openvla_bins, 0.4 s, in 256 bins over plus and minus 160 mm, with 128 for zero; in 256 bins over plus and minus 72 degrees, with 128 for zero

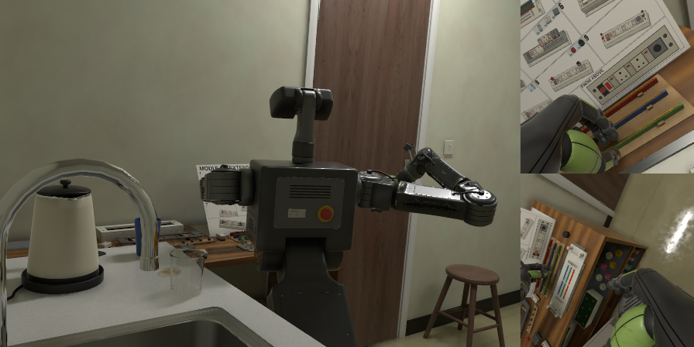R 387 67 1783, -97 24 -4, 15 73 67, 96, tips 15 -12 123, 21 106 124, 4 106 125, -13 107 122, -28 104 102. L 45 212 2018, -6 99 14, 55 15 -82, 9, tips 15 -35 124, 24 -59 126, 6 -59 125, -10 -40 66, -22 -39 60. Base. Camera 534, 6 -99 -14

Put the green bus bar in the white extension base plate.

128 128 128 128 128 128 255 128 128 128 128 128 128 128 128 128 128 128 128 128 128 128 128 139 134 128 128 128 24 128 128 128 128 128 128 128 128 128 128 128 128 128 128 128 128 128 128
